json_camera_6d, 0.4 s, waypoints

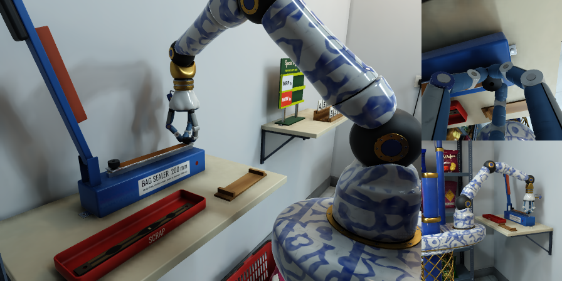R -77 -7 858, 1 96 29, 100 -4 8, 17, tips 0 -15 144, 12 -4 143, -6 20 144. Base. Camera 1194, -1 -96 -29
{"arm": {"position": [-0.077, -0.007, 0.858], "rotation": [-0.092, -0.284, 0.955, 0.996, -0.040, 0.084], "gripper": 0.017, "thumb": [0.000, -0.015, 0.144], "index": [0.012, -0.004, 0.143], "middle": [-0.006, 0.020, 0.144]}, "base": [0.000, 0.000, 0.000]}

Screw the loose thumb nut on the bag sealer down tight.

{"arm": {"position": [-0.075, -0.008, 0.855], "rotation": [-0.081, -0.284, 0.956, 0.997, -0.038, 0.074], "gripper": 0.017, "thumb": [0.000, -0.015, 0.144], "index": [0.014, -0.003, 0.143], "middle": [-0.007, 0.020, 0.144]}, "base": [0.000, 0.000, 0.000]}
